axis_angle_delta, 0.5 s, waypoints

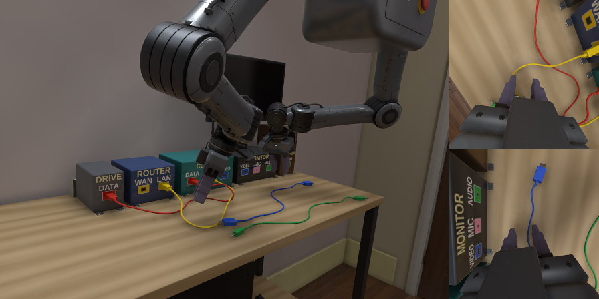R 322 -154 77, 9 -33 -94, -97 -24 -1, 34. L 243 266 77, 21 28 -94, 79 -61 0, 34. Base. Camera -369 741 347, 73 -66 -19, -66 -75 6

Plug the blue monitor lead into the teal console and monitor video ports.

right position: -2.1 -13.3 -3.1; rotation: -0.01 0.02 -1.00 28.6
left position: -5.3 -7.0 -3.1; rotation: -0.01 0.03 1.00 19.0
base: 0.0 0.0 0.0
